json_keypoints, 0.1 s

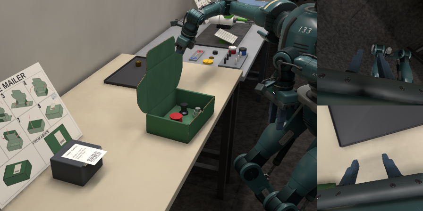R 431 -386 127, 30 -23 -93, -65 -76 -2, 56. L 333 276 143, 1 0 -100, -1 -100 0, 34. Base. Camera 973 1184 752, -25 -85 -46, -96 28 -1
{"right": {"points": [395.2, -359.0, 238.1, 455.4, -357.7, 127.6, 405.9, -414.8, 125.9]}, "left": {"points": [331.0, 275.3, 263.3, 332.5, 248.7, 143.2, 333.0, 302.8, 143.4]}, "base": [0.0, 0.0, 0.000]}

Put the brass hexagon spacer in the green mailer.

{"right": {"points": [422.3, -418.6, 235.5, 483.4, -417.7, 125.5, 434.5, -475.3, 123.9]}, "left": {"points": [331.0, 275.0, 262.8, 332.5, 248.5, 142.7, 332.9, 302.6, 143.0]}, "base": [0.0, -0.1, 0.000]}
